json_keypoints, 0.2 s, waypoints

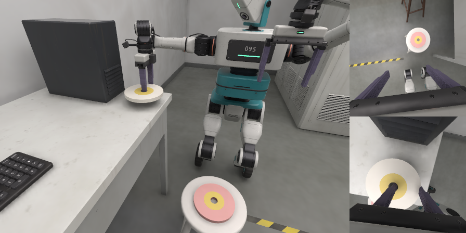R 343 -445 858, -1 0 -100, -100 -5 1, 73. L 418 98 984, 0 0 -100, 0 -100 0, 128. Camera 1083 -83 1191, -82 -25 -52, -30 96 1
{"right": {"points": [344.6, -444.9, 977.7, 390.0, -442.6, 857.3, 296.9, -446.8, 858.2]}, "left": {"points": [417.9, 97.7, 1104.1, 418.0, 23.7, 984.0, 417.8, 171.7, 984.1]}}

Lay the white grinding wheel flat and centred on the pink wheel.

{"right": {"points": [371.7, -386.3, 982.7, 413.8, -384.1, 862.9, 330.5, -387.9, 862.6]}, "left": {"points": [417.8, 98.5, 1104.0, 417.9, 24.4, 984.0, 417.6, 172.4, 984.0]}}
